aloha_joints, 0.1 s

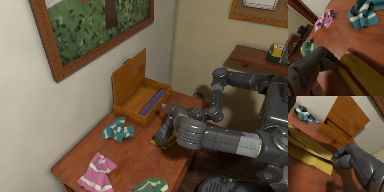R joints 79 20 -103 119 17 -104 113, 451 -39 49, 32 -4 -95, 92 -21 33, 0, tips 15 43 124, 24 50 126, 3 48 126, -12 47 121, -28 49 109. L joints 106 26 -122 97 78 -80 133, 505 165 47, -9 -15 -98, -48 -86 18, 0, tips 15 -46 125, 20 -57 127, 3 -48 126, -12 -47 122, -28 -49 109. Torso joints 261. Camera 237 894 982, 37 -69 -62, -88 -47 0
[1.857, 0.449, -2.133, 1.687, 1.354, -1.395, 2.322, 0.00, 0.015, -0.046, 0.125, 0.020, -0.057, 0.127, 0.003, -0.048, 0.126, -0.012, -0.047, 0.122, -0.028, -0.049, 0.109, 1.375, 0.355, -1.805, 2.081, 0.290, -1.812, 1.966, 0.00, 0.015, 0.043, 0.124, 0.024, 0.050, 0.126, 0.003, 0.048, 0.126, -0.012, 0.047, 0.121, -0.028, 0.049, 0.109, 0.261]

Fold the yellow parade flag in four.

[1.828, 0.460, -2.139, 1.697, 1.333, -1.378, 2.354, 0.00, 0.017, -0.070, 0.115, 0.019, -0.039, 0.120, 0.004, -0.041, 0.122, -0.012, -0.047, 0.122, -0.028, -0.049, 0.109, 1.339, 0.318, -1.844, 2.061, 0.234, -1.862, 1.996, 0.00, 0.017, 0.065, 0.115, 0.020, 0.036, 0.120, 0.005, 0.041, 0.123, -0.012, 0.047, 0.121, -0.028, 0.049, 0.109, 0.261]
